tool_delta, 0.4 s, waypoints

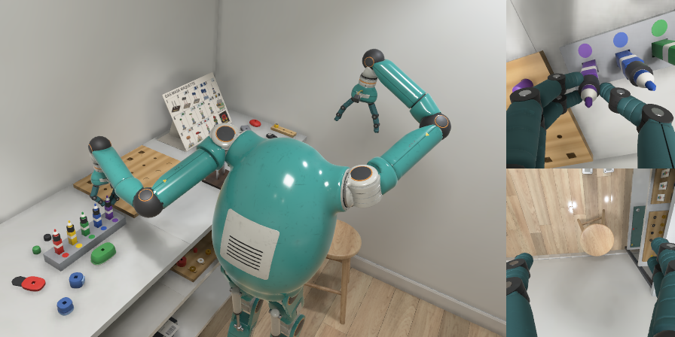R 444 664 1380, 0 100 0, -85 0 52, 126, tips 0 -75 146, 12 74 147, -12 74 147. L -446 1002 1238, 1 100 0, -76 1 -65, 16, tips 0 17 145, 12 -16 146, -12 -15 146. Base. Camera 1896, 5 55 84, 100 -9 0

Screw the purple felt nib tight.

R500500499500500500500 L498499501500500611485t500488495i500508497m500507497 B500500500
